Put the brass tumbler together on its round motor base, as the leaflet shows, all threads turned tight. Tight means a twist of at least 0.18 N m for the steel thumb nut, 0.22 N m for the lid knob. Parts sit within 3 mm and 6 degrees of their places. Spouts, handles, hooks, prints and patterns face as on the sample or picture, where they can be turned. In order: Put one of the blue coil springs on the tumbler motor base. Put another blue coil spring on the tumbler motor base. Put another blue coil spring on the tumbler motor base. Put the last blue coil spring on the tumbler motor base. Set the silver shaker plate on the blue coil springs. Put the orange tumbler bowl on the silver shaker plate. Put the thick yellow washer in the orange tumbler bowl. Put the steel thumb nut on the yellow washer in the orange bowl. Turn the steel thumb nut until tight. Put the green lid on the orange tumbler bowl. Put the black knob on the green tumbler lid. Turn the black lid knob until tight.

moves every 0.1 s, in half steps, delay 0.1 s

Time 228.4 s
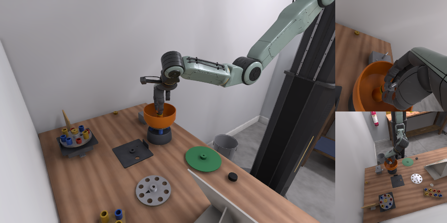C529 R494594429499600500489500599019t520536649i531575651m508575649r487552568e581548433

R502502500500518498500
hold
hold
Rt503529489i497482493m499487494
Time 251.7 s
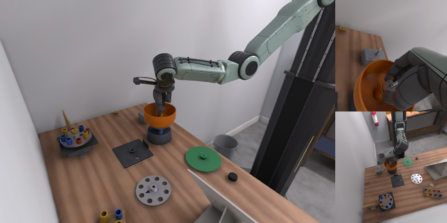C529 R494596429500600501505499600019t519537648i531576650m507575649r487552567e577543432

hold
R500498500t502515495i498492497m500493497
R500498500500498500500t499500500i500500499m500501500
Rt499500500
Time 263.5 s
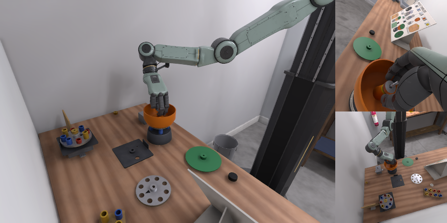C529 R494596430500600500537500407032t519530649i531582650m508582650r487549580e563534459

R500500500500502500500t500504500i500495500m500495500
Rt500501500i500498500m500499500
R500500500500504500500t501510497i499496498m500496498r500500498
R500500500500514500500t502522493i498490497m499491496r500500496
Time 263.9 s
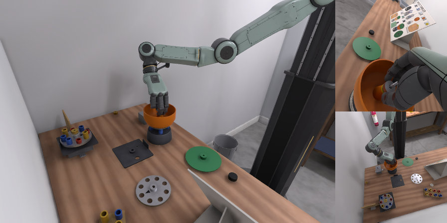C529 R494596430500600500536500407024t519534649i531577650m508578650r487549580e564535459

R500500500500526500500t503532488i498485495m499485493
R502498500500544500500t503530489r500500496
R502500500500558500500t504530489i498484495m500485494r500500497
R502498500500564500500r500500497
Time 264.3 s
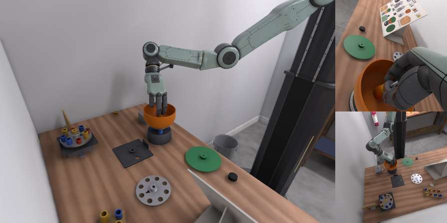C529 R494596430501600500510500400019t518537648i531576650m507576649r487549575e573546461

R502498500500572502500r500500497
R500500500500578502500r500501497
R500500500500578500500
R500500500500576500500m499486494r500501497
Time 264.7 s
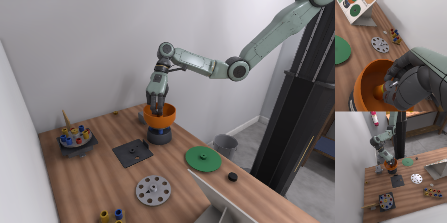C529 R494596430500600500462500408019t518537648i532575650m508576649r487549572e585557461

R500500500500574500500
R500498500500572502500
R500498500500568502500t506530489r500501498
R502500500500568500500
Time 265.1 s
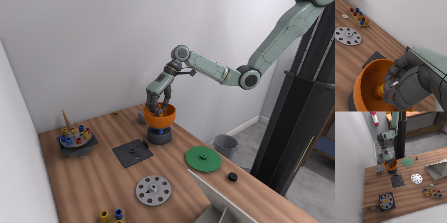C529 R494596430500600500418500443019t518537648i532576650m508576649r487550569e598565458

R500500500502568500500
R500498500502570500500
R500498500500570500500
R500500500500568500500
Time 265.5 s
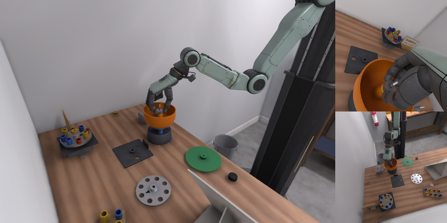C529 R495596430500600500400500493019t519537648i532576650m508575649r487551567e604568453

R500498500502568500500
R500498500502572500500
R500500500502574500500
R500498500500574500500
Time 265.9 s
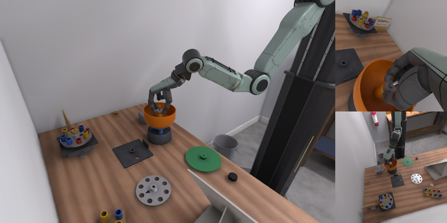C529 R495596429500600500411500545019t520537648i532576650m508575649r487551567e601566446

R500498500500576500500
R498498500502578498500i496484494r499501500
R498498500502578498500
R500498500500572500500
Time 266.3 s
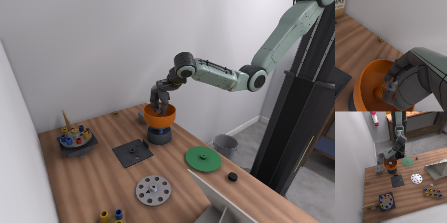C529 R494596429500600500451500587019t520537648i532576650m508575649r487551567e591557438

R500498500500562500500
R500498502500546498500
R500498502500532498500
R500498502500518500500
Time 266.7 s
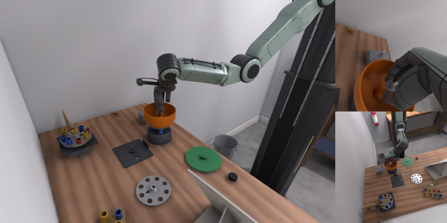C529 R494596429500600500499500600019t520537648i530576650m507575649r486552567e577544432

R500498500500506500500
hold
hold
Rt503522493i498488497m500491497
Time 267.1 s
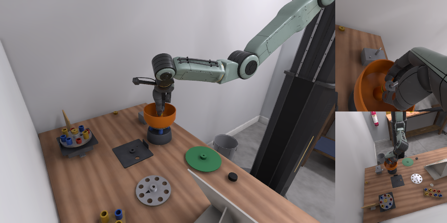C529 R494596429500600500504500600019t520537648i530576650m507575649r486552567e576543432

Rt501506498i500497499m500497499
R502498502500498500500t500499500i500501500m500501500
R500498502500494500500
R500498502500484500500i499501500m500501500
R500500500500472500500t500500499i500501500m500501500
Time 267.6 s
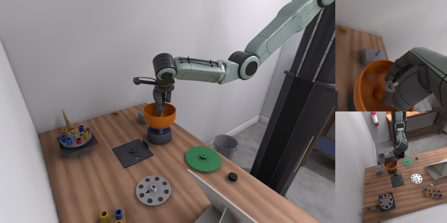C529 R494596429500600500498500600024t520534649i530578650m507577649r486552567e578545432

R500500500500450500500t500498500i500503500m500504500
R502500502500432500500t500495500i500506500m500507500r500498504
R502500502500424500500t500495500i500505500m500507500r501497507
R500500502498422502500t500497500i500502500m501503500r501497508
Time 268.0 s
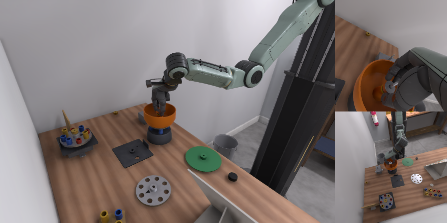C529 R494596429501600500460500591032t520531648i530582650m507582649r486551569e586553435

R500500502498422502500r500499507
R500502502500422500500r500500505
R500502502500426500500r500500504
R500500502498428500500
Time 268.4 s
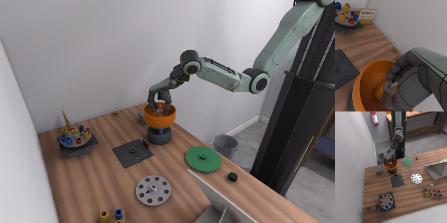C529 R494596430501600501415500553035t520529648i530583650m508583649r486549578e598564444

R500500500498430500500
R500500500498432500500
R498502500498434500500
R498502500498434500500
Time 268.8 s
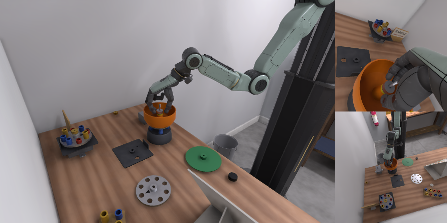C529 R495596430500600501400500502035t520529648i530583650m508583649r487548580e603567451

R498502502498432500500
R498500502498432500500
R498500500498432498500
R498500500500432498500
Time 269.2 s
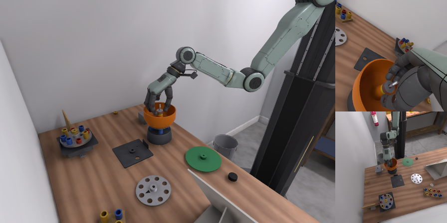C529 R494596430499600501413500452035t520529648i530583650m508583649r487548580e601566456

R498500500500430498500
R500500500498426498500
R500500500498422498500
R498500500500422498500
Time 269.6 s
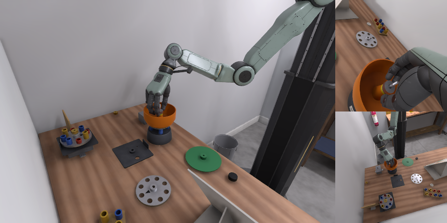C529 R494596430499600500452500412035t520529648i530583650m508583649r487548580e590560460

R498498500500426498500
R500498500500436498500
R500498500500450498500
R500498500500464498500
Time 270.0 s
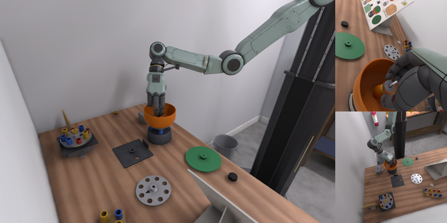C529 R494596430500600500506500400035t520529648i530583650m508583649r487548580e572545461

R500498500500480500500
R500500500500492500500
hold
hold
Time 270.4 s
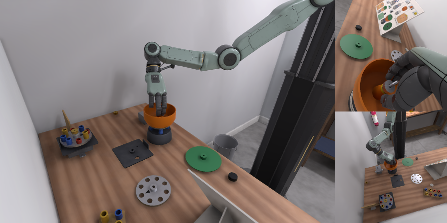C529 R494596430500600500516500401035t520529648i530583650m508583649r487548580e569542461

Rt500501500i500499500
Rt500504500i500496500m500496500
R500500500500502500500
Rt500504500i500496500m500496500
R500500500500502500500t500503500i500495500m500496500
R500500500500504500500t500503500i500501500m500496500
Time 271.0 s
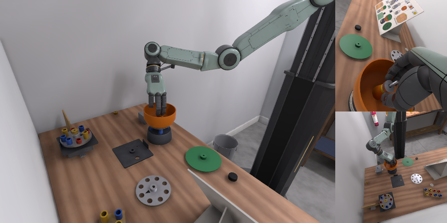C529 R494596430500600500515500401027t520533648i531579650m508580649r487548580e570542461

R500500500500514500500t500503500i500501500m500496500
R502500502500530500500t500499500m500499500
R502500502500550500500t501510497i499492498m499496498r500500499
R502500502500564500500t502522493i499486497m499491496r500500496
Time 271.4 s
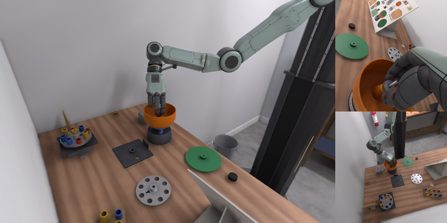C529 R494596430500600500503500400025t519534649i531580650m508576650r487548580e573546461

R502500502500572500500t503531489i498482495m499486494
R502500500500578502500r500500496
R502500500500578502500t504529489i497483494m499486494r500500497
R502500500500574500500r500500497
